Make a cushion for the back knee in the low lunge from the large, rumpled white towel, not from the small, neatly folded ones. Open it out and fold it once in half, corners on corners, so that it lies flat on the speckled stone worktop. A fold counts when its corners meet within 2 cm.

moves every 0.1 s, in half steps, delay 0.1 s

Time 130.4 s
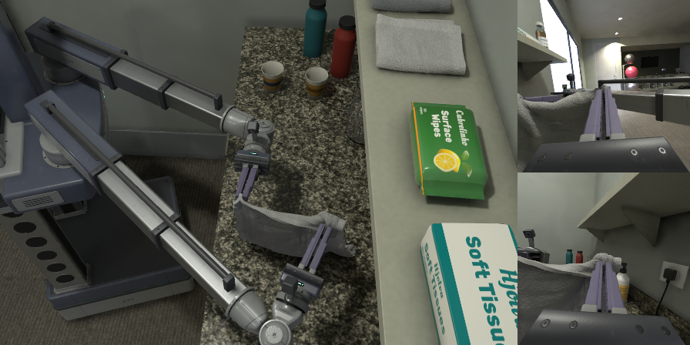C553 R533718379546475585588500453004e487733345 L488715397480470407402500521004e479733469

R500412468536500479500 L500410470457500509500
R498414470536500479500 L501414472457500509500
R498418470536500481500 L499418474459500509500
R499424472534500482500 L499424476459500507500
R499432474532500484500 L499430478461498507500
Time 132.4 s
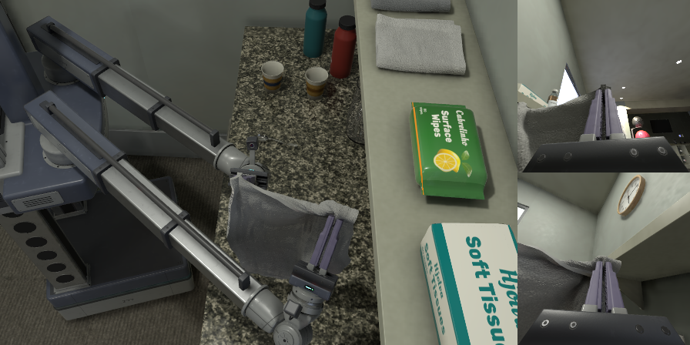C553 R533689366533428561588500453004e494733347 L488685385488421440402500520004e477733440

hold
hold
hold
hold
hold
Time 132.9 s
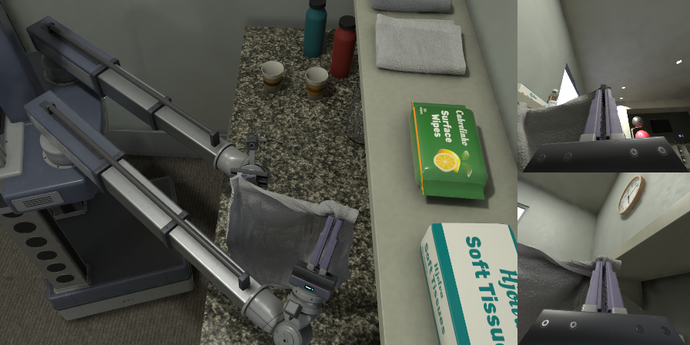C553 R533689366533428561588500453004e494733347 L488685385488421439402500520004e477733440

hold
hold
hold
hold
hold
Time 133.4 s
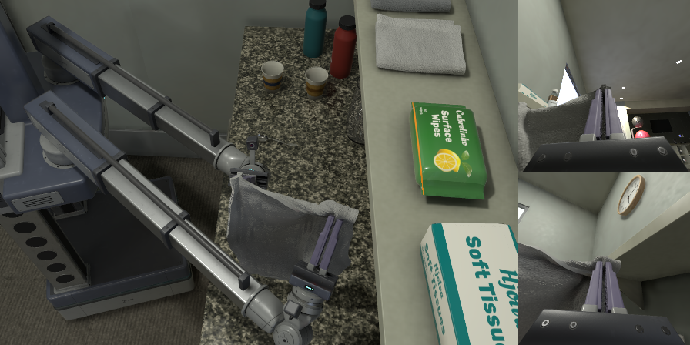C553 R533689366533428561588500453004e494733347 L488685385488421439402500520004e477733440

hold
hold
hold
hold
hold
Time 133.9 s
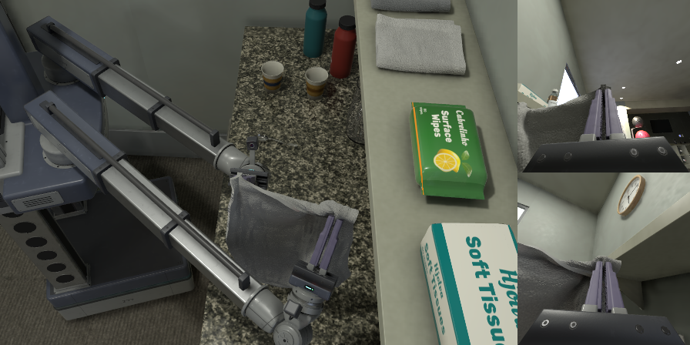C553 R533689366533428561588500453004e494733347 L488685385488421439402500520004e477733440

hold
hold
hold
hold
hold
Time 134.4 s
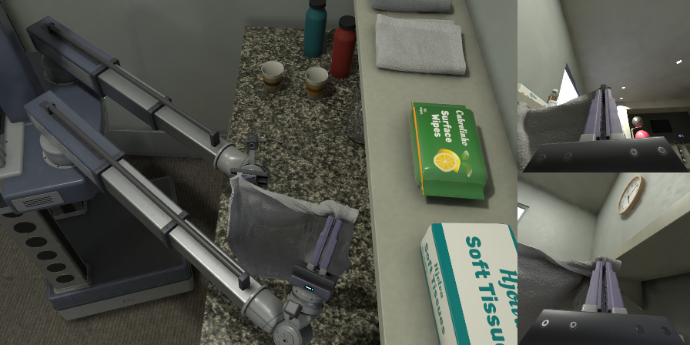C553 R533689366533428561588500453004e494733347 L488685385488421439402500520004e477733440

hold
hold
hold
hold
hold
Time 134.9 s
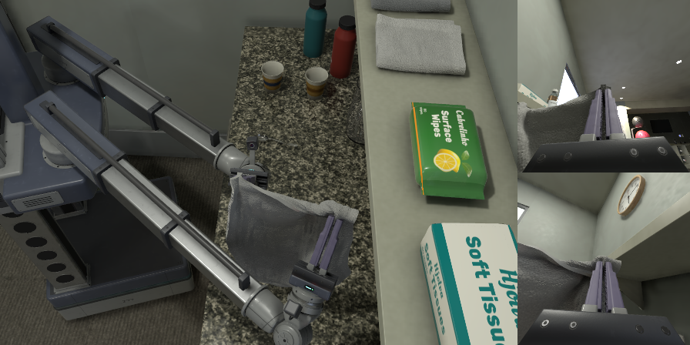C553 R533689366533428561588500453004e494733347 L488685385488421439402500520004e477733440

hold
hold
hold
hold
hold
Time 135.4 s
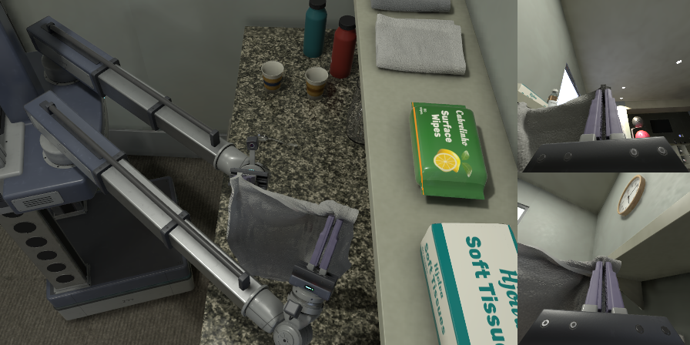C553 R533689366533428561588500453004e494733347 L488685385488421439402500520004e477733440

hold
hold
hold
hold
hold
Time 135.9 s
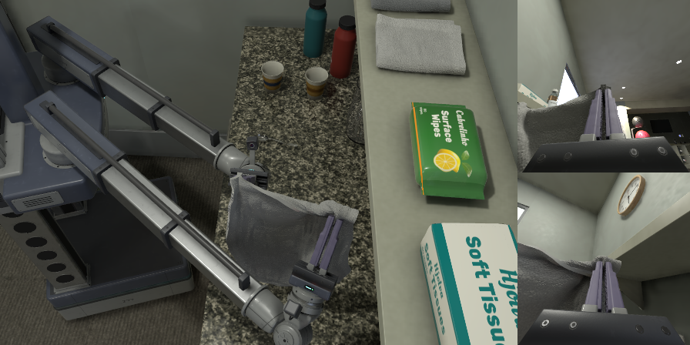C553 R533689366533428561588500453004e494733347 L488685385488421439402500520004e477733440

hold
hold
hold
hold
hold
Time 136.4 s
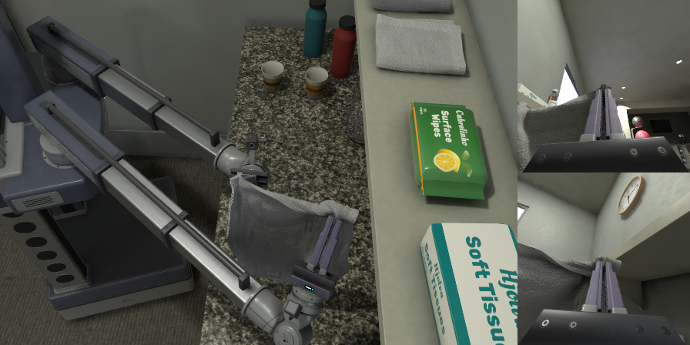C553 R533689366533428561588500453004e494733347 L488685385488421439402500520004e477733440

hold
hold
hold
hold
hold
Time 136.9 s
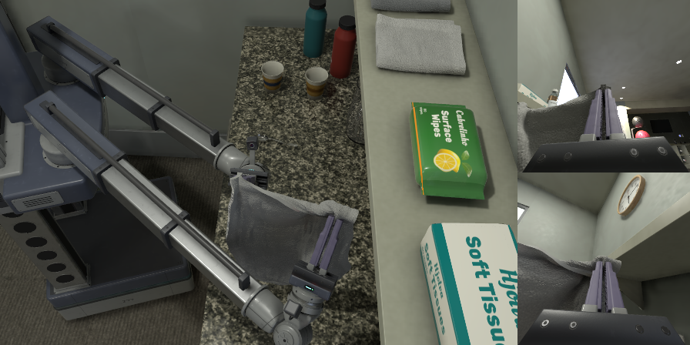C553 R533689366533428561588500453004e494733347 L488685385488421439402500520004e477733440

hold
hold
hold
hold
hold
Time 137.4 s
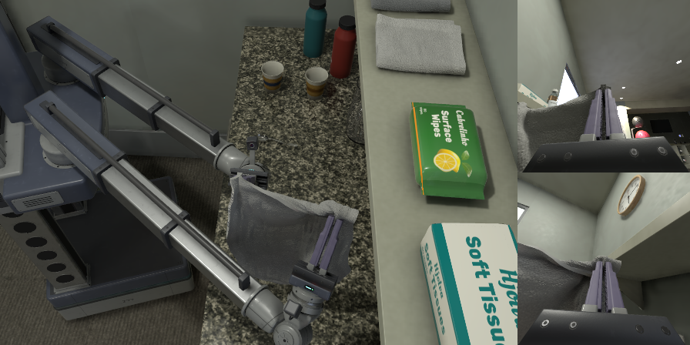C553 R533689366533428561588500453004e494733347 L488685385488421439402500520004e477733440

hold
hold
hold
hold
hold
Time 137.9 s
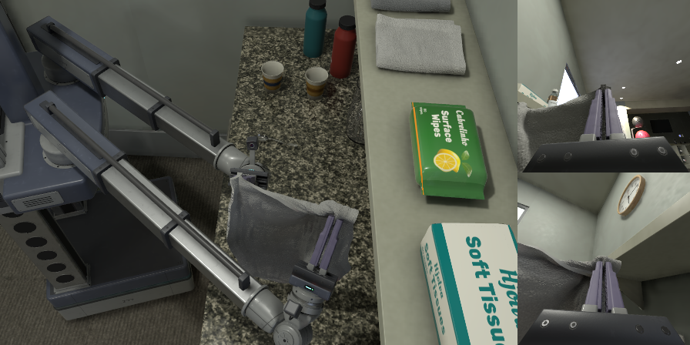C553 R533689366533428561588500453004e494733347 L488685385488421439402500520004e477733440

hold
hold
hold
R507502521494500503500 L507506521508500497500
R515512540489500505500 L513516541514500496500
R524526564481500508500 L524530564524500495500
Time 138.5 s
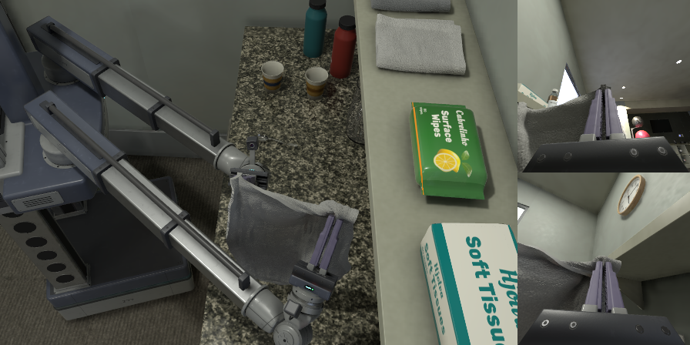C553 R533690368533429562588500453004e495733348 L489686387487423437402500520004e479733445

R529538573477500511500 L527542571530502494500
R529552575472500516500 L531556575535500492500
R529560575468500518500 L529564573537500491500
R527568569466500518500 L527570569539500491500
R524572566464500519500 L524574566541500491500
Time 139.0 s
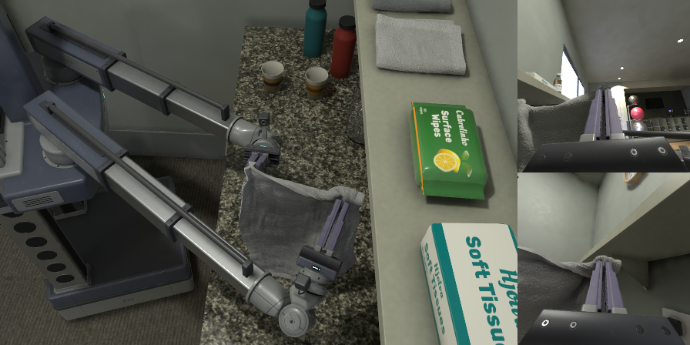C553 R540701384540447575588500453004e497733356 L496698403483442420402500520004e486733469

R524576562464500519500 L524580562541500491500
R523578560464500519500 L523582560541500491500
R523580560464500519500 L523584560541500491500
R523580560464500519500 L523586560541500491500
R524582564464500519500 L524588562541500491500
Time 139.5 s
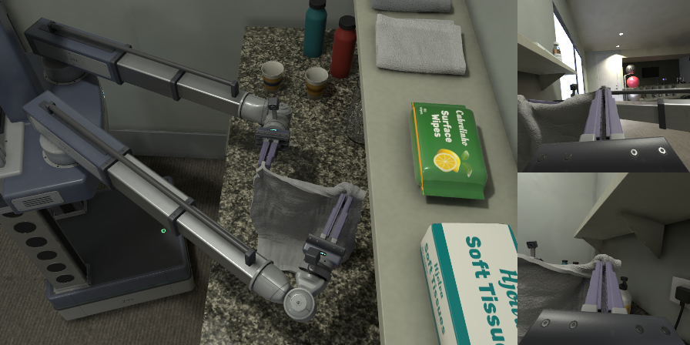C553 R546719398546477586588500453004e499733362 L502717417480473406402500520004e492733489

R526584565464500519500 L526588565541500491500
R527586569464500519500 L527590569541502491500
R527584569464500519500 L529590571541500491500
R527584571464500519500 L527590571541500493500
R529584571464500519500 L527590571541500491500
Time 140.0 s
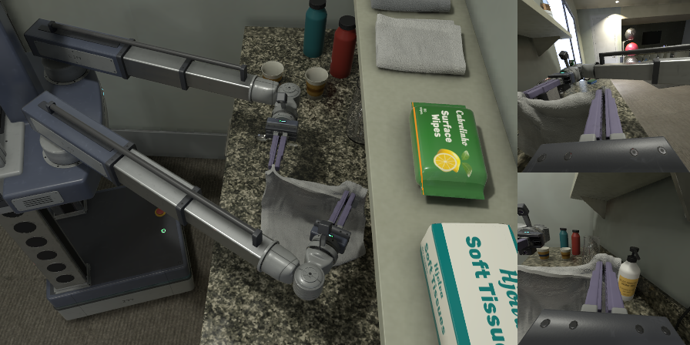C553 R553739414547509588588500453004e504733376 L509738433480507402402500520004e498733504

R529584571464500519500 L529588571541500491500
R527584571464500519500 L529588569541500491500
R527582573464500519500 L529586571541500491500
R529578575464500519500 L529584573541500491500
R532574581464500519500 L532580581541500491500
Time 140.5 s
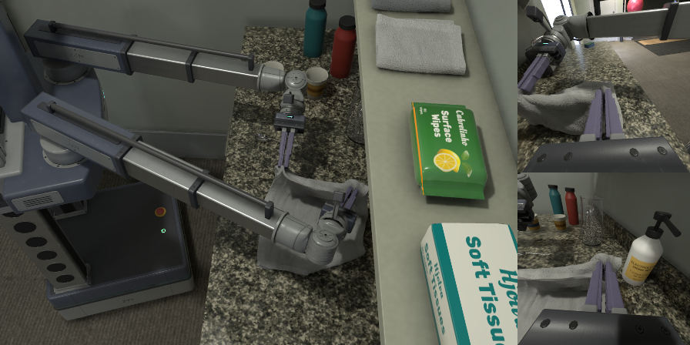C553 R560759430543541581588500453004e512733395 L515758449481539410402500521004e503733513

R532570583466500518500 L533574585539500493500
R533560587468500516500 L533564587535500494500
R533552585472500516500 L535556586532500494500
R532540581477500511500 L532544581527500493500
R529532571481500510500 L529536573522500495500
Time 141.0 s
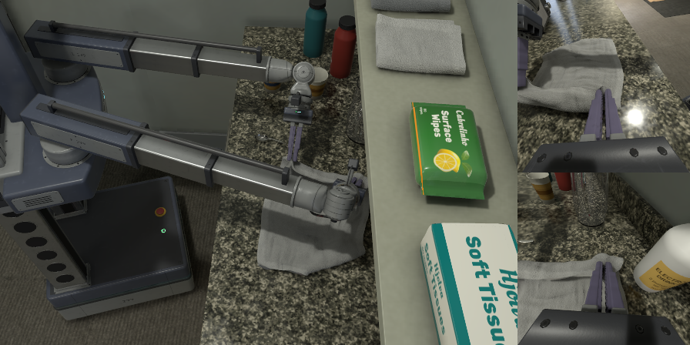C553 R568774450535565567588500453004e523733419 L524774468484565425402500521004e510733522

R523520560487500506500 L521524560516500496500
R518514548491500505500 L518516548512500497500
R510506529494500503500 L510508529
L504502514504500500500
R498496502
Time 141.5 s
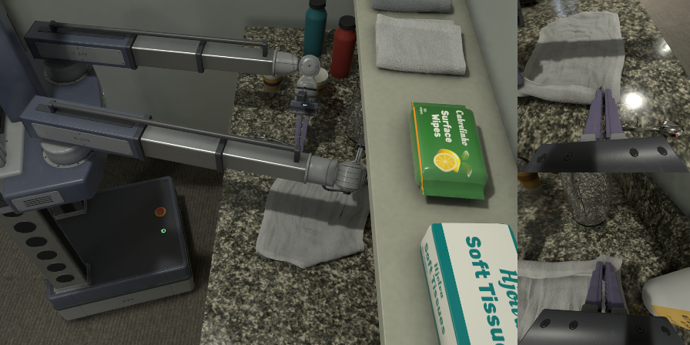C553 R573779461532573561588500453004e528733430 L529779480486573433402500521004e512733527

hold
hold
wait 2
R498496498 L496496500
hold
L496496500
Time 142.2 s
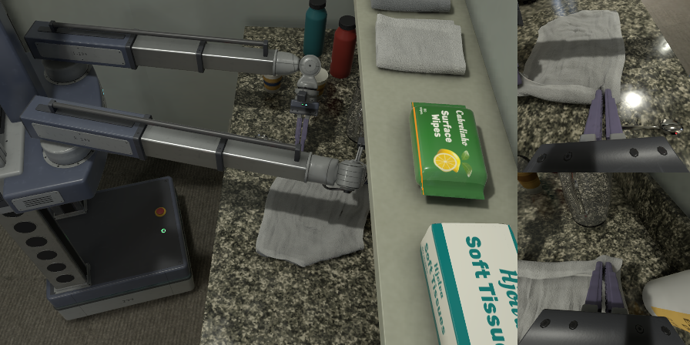C553 R573779461532573561588500453004e528733430 L528779480486573433402500521004e512733526

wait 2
R496484502507500495500 L496484500492500501500
R496470502515500492500 L496468500482500502500
R494452503525500487500 L494450503472500505500
R494442503528500484500 L494438501465500506500
R492432503532500482500 L492426499461500509500
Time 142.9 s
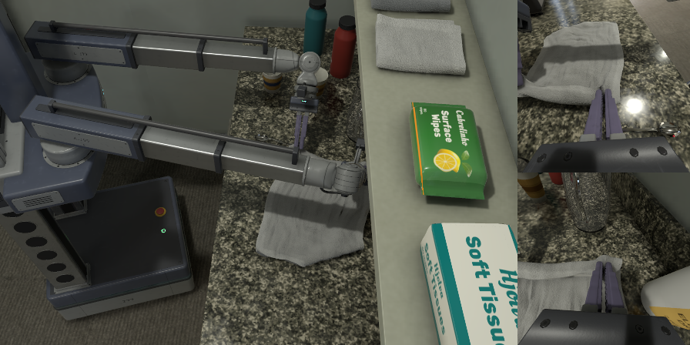C553 R572774461536564568588500453004e525733425 L528773479484564425402500521004e513733532

R490424501534500482500 L490420499459500509500
R488420503536500481500 L486414498459500509500
R486416504536500481500 L484412498459500509500
R482414504536500481500 L479408496457500509500
R478412505536498479500 L475406495457500509500
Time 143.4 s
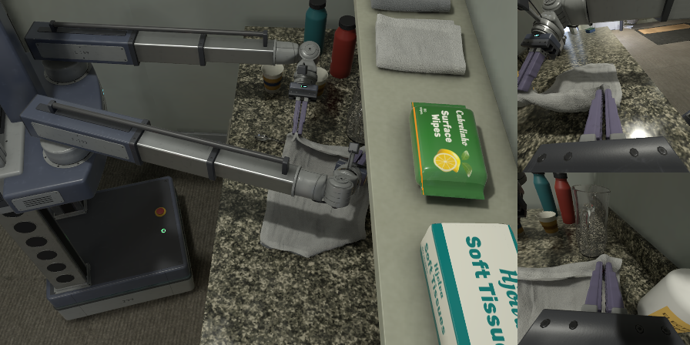C553 R570757461544537582588500453004e518733418 L525755479481535408402500521004e512733540

R475410507536498479500 L471404495457500507500
R472408505536498481500 L469402496457500507500
R472408505536494481500 L469402494457500509500
R472410505536488481500 L467402494457500509500
R473410507536484483500 L469402494457500509500
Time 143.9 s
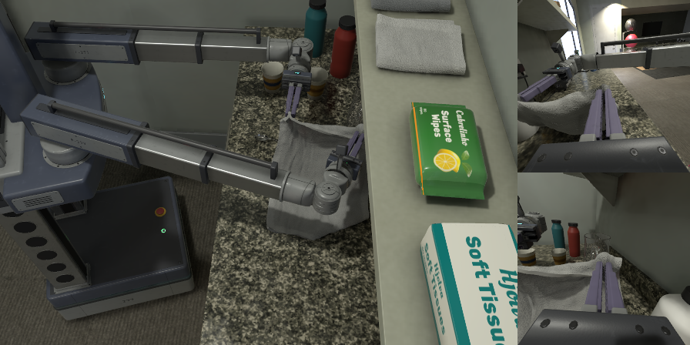C553 R565737462545506589589500455004e513733415 L519734477480501402402500520004e506733541

R474410505536484483500 L469404494457500509500
R474410505536486485500 L471406493459500509500
R476412505536490485500 L473406493459500509500
R477414507536494485500 L473408495457500509500
R477416507536498485500 L475408497457500509500
